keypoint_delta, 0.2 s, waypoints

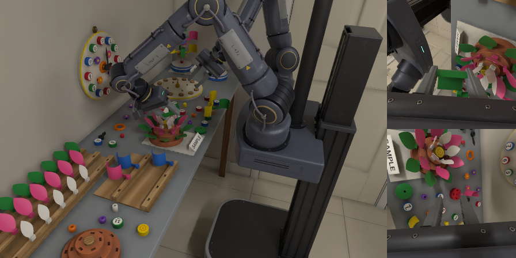R 23 465 1094, -61 79 4, -75 -60 28, 30. L -60 508 911, 60 71 37, -80 50 34, 47. Base. Camera 680, 2 53 85, 100 -4 0

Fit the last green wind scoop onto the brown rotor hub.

R496494493491494494491490480 L510498513505490505490494525 B500500500
